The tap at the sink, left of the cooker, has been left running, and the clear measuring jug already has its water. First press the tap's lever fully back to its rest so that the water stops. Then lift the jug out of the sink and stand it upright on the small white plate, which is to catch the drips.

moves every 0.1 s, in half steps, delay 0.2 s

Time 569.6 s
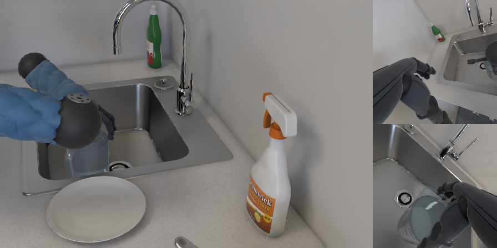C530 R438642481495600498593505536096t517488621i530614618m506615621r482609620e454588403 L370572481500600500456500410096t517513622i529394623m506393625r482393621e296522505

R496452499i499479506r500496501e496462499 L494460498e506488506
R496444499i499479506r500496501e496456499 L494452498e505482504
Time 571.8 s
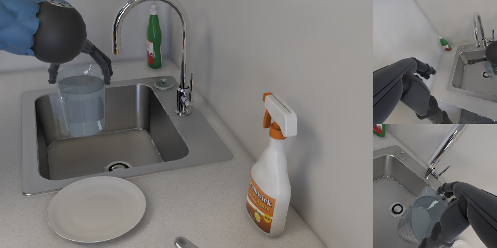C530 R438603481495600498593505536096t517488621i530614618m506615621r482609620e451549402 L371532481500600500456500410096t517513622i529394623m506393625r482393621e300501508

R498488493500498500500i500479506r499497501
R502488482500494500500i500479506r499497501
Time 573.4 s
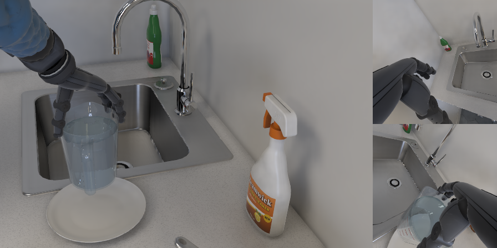C530 R453604427496600496567505574096t518488621i530614618m506615621r482609620e443519343 L371532481500600500456500410096t517513622i529394623m506393625r482393621e300501508

R510502451501492498500i500478506r499494502
R506502464501494498500i500478506r499492502
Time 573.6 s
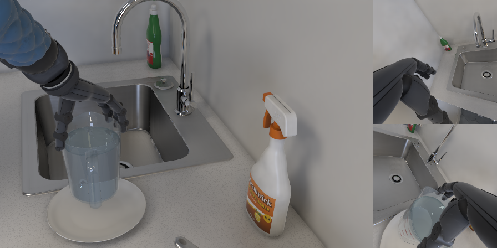C530 R455605419497600496562505578096t517488621i530614618m506615621r482609620e439513338 L370532481500600500456500410096t517513622i529394623m506393625r482393621e300501508

R503498478500496500500i500478506r499493502
R499494491i500478506r499495502
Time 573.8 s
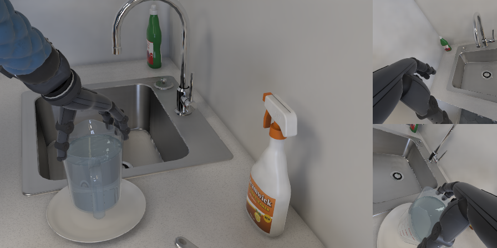C530 R457607415497600496560505580096t517488621i530614618m506615621r482609620e436510336 L371532481500600500456500410096t517513622i529394623m506393625r482393621e300501508

Ri500479506r499495502
R496490499i500479506r499496501
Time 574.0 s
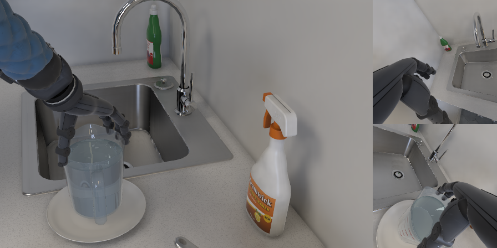C530 R457607413497600496559505581096t517488621i530614618m506615621r482608620e435509335 L371532481500600500456500410096t517513622i529394623m506393625r482393621e300501508

Ri500478506r499499500
Ri500478506r499498500
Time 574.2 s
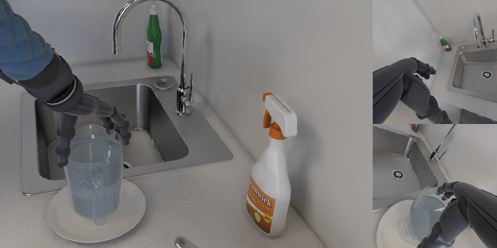C530 R457607413497600496559505581096t517488621i530614618m506615621r482609620e435508335 L371532481500600500456500410096t517513622i529394623m506393625r482393621e300501508

R494492498t500533502i500478506r499495502
R494500500i500478506r499493502
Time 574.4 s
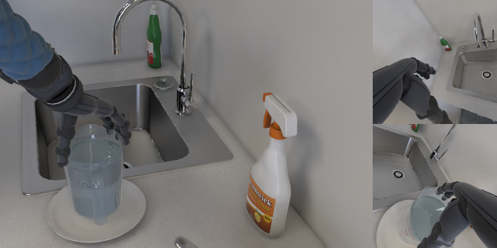C530 R457607413497600496559505581096t517488621i530614618m506615621r482609620e435508335 L371532481500600500456500410096t517513622i529394623m506393625r482393621e300501508

R493508502i500478506r499494502
R493512502i500478506m500480503r499497501
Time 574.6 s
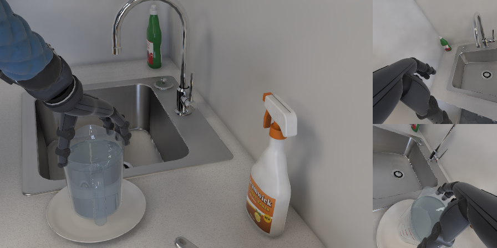C530 R457608413497600496559505581096t517487621i530614618m506615621r482609620e435508335 L371532481500600500456500410096t517513622i529394623m506393625r482393621e300501508

R494512500t500533503i500479506r499497501
R494508498i500478506r499497501
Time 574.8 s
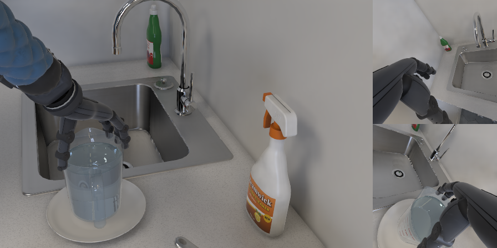C530 R457610413497600496559505581096t517487621i530614618m506615621r482608620e436510336 L370532481500600500456500410096t517513622i529394623m506393625r482393621e300501508

R494504498i500479506r499497501
Ri500479506r499497501
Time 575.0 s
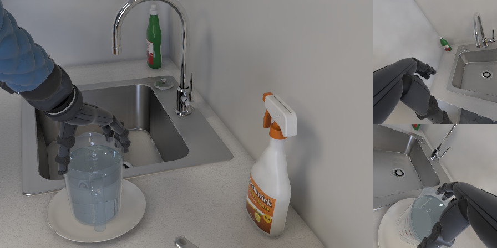C530 R456612413497600496559505581096t517487621i530614618m506615621r482609620e437512336 L371532481500600500456500410096t517513622i529394623m506393625r482393621e300501508

Ri501479506r498497501
Ri501479506r498497501
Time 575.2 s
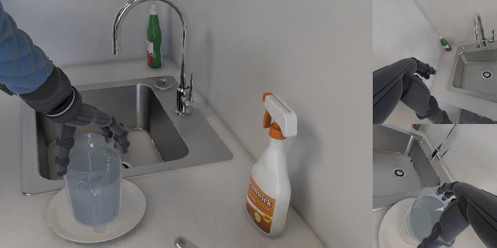C530 R456613413497600496559505581096t517487621i530614618m506615621r482609620e437513336 L370531481500600500456500410096t517513622i529394623m506393625r482393621e300501508

Ri501479506r498497501
Rt500532503i501480506m500482503r499497501
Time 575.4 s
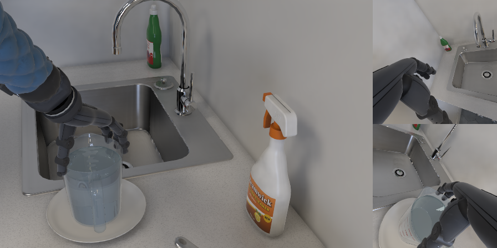C530 R456613413497600496559505581096t517487621i530614618m506615621r482609620e437513336 L370532481500600500456500410096t517513622i529394623m506393625r482393621e300501508

R497504497t500515503i500491504m500491502r499499500
Rt500499500i500500501m500500501r500501500
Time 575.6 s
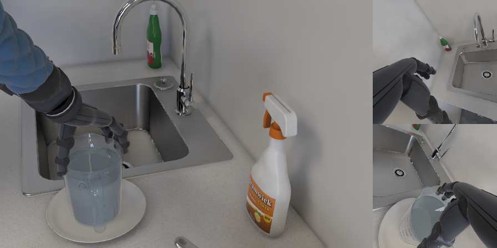C530 R456613413497600496559505581096t517487621i530614618m506615621r482609620e437513336 L370532481500600500456500410096t517513622i529394623m506393625r482393621e300501508

Rt500499499i500500499m500501499r500501499
Rt499499499i500500499m500501499r500502499
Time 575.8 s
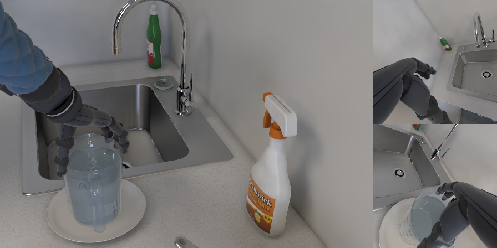C530 R456613414497600496559505581096t518486621i530615617m506615621r482609620e438513336 L370532481500600500456500410096t517513622i529394623m506393625r482393621e300501508

R498502493t499499499i500501498m500502498r500503498
Rt499497498i500502498m500503497r500504498
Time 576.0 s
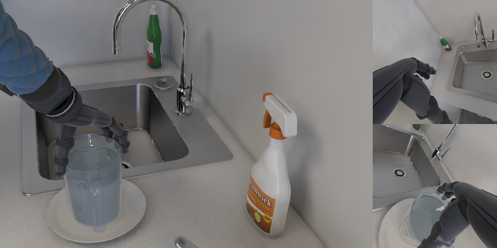C530 R456613414497600496559505581096t518484620i530616617m506617620r482610620e438513337 L370532481500600500456500410096t517513622i529394623m506393625r482393621e300501508

Rt499488495i501510492m500508493r499511492
Rt500487493i501512490r499509494
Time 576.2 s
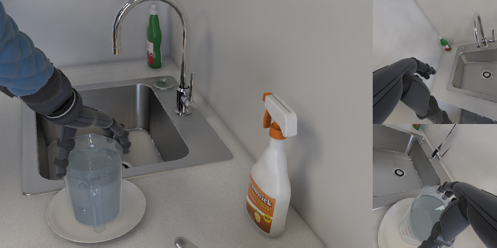C530 R456614413497600496559505581096t517484619i530618615m506618619r482612619e438513337 L371532481500600500456500410096t517513622i529394623m506393625r482393621e300501508

Ri501510492m500504496r499509494
Rt500494496i500502499m500501499
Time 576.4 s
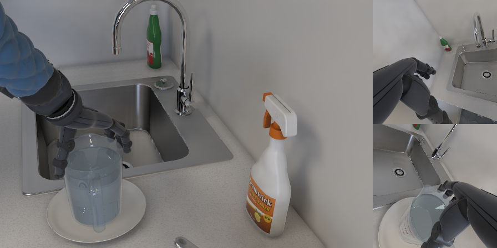C530 R456614413497600496559505581096t517477617i531623611m506622615r481618614e438513336 L370531481500600500456500410096t517513622i529394623m506393625r482393621e300501508

R496486499i500497503r500503498
R496468499i499495505r500501499e489486490
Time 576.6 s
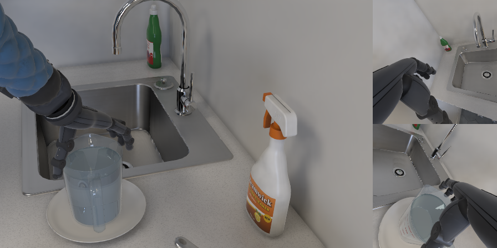C530 R456614413497600496559505581096t518478617i532630606m506625613r480622611e438513336 L370531481500600500456500410096t517513622i529394623m506393625r482393621e300501508

R496448499i499495505
R496430501
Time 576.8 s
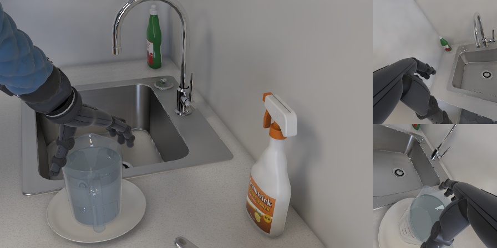C530 R456612413497600496559505581096t517469613i532627608m506625613r480624610e437513336 L371532481500600500456500410096t517513622i529394623m506393625r482393621e300501508

R496432499
R496446499
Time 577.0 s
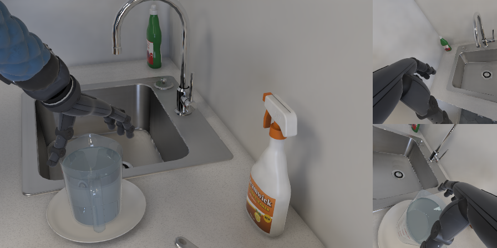C530 R456606413497600496559505581096t517469612i531625611m506625613r480624610e435510334 L370532481500600500456500410096t517513622i529394623m506393625r482393621e300501508

R498468499
R498486499
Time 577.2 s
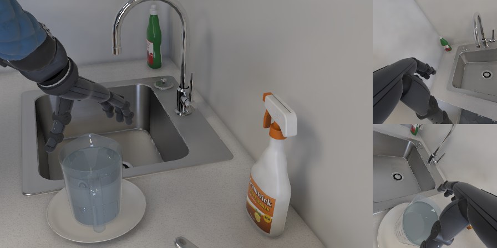C530 R456599413497600496559505581096t517470612i531623612m506625613r480624610e432504333 L370531481500600500456500410096t517513622i529394623m506393625r482393621e300501508

hold
hold
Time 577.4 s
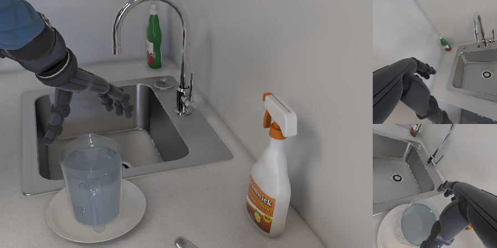C530 R456596413497600496559505581096t517469612i531623612m506625613r480624610e431501333 L370532481500600500456500410096t517513622i529394623m506393625r482393621e300501508

hold
hold
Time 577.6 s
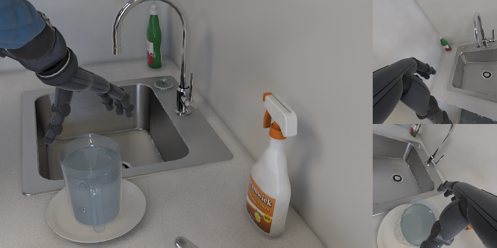C530 R456596413497600496559505581096t517469612i531623612m506625613r480624610e431501333 L371532481500600500456500410096t517513622i529394623m506393625r482393621e300501508

R496498499
R497500497
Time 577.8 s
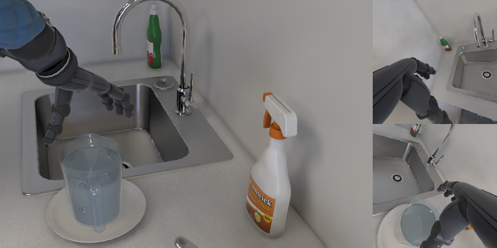C530 R456596413497600496559505581096t517469612i531623612m506625613r480624610e431501333 L370532481500600500456500410096t517513622i529394623m506393625r482393621e300501508

hold
hold
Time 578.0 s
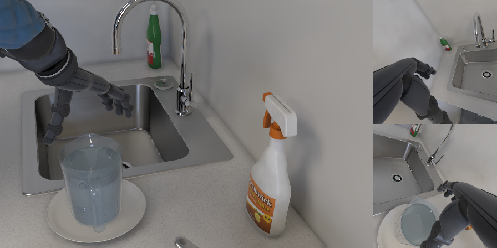C530 R456596413497600496559505581096t517469612i531623612m506625613r480624610e431501333 L370532481500600500456500410096t517513622i529394623m506393625r482393621e300501508

R496496499
hold
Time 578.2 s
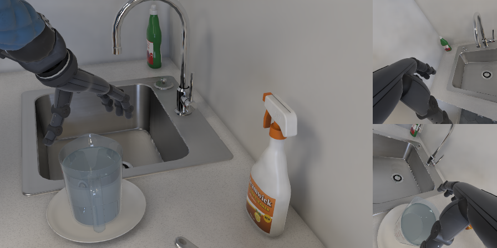C530 R456597413497600496559505581096t517469612i531623612m506625613r480624610e431501333 L370532481500600500456500410096t517513622i529394623m506393625r482393621e300501508

hold
hold
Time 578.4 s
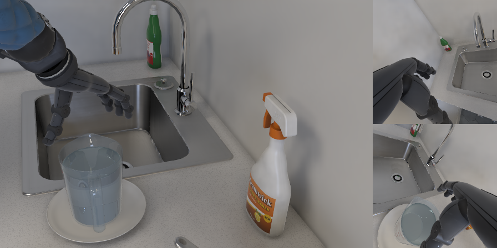C530 R456596413497600496559505581096t517469612i531623612m506625613r480624610e431501333 L370532481500600500456500410096t517513622i529394623m506393625r482393621e300501508

hold
hold
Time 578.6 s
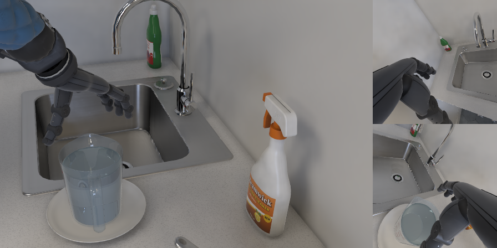C530 R456596413497600496559505581096t517469612i531623612m506625613r480624610e431501333 L370532481500600500456500410096t517513622i529394623m506393625r482393621e300501508

hold
hold
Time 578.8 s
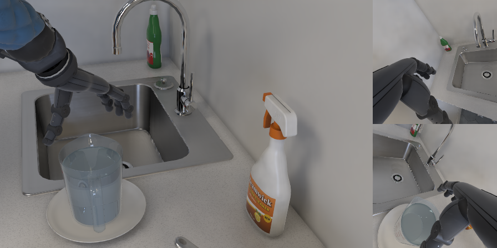C530 R456596413497600496559505581096t517469612i531623612m506625613r480624610e431501333 L370532481500600500456500410096t517513622i529394623m506393625r482393621e300501508

hold
hold
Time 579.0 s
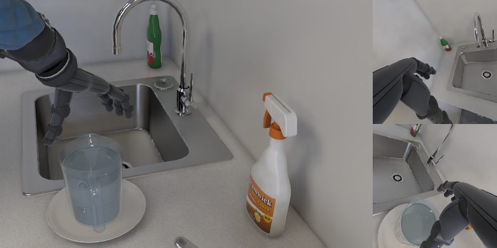C530 R456596413497600496559505581096t517469612i531623612m506625613r480624610e431501333 L370532481500600500456500410096t517513622i529394623m506393625r482393621e300501508

hold
hold
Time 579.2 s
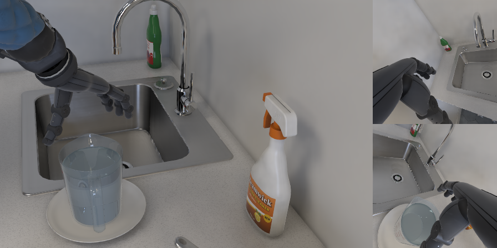C530 R456596413497600496559505581096t517469612i531623612m506625613r480624610e431501333 L370532481500600500456500410096t517513622i529394623m506393625r482393621e300501508

hold
hold
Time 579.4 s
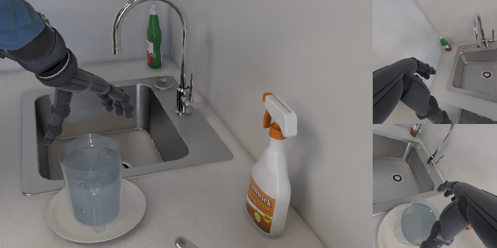C530 R456596413497600496559505581096t517469612i531623612m506625613r480624610e431501333 L370532481500600500456500410096t517513622i529394623m506393625r482393621e300501508

done
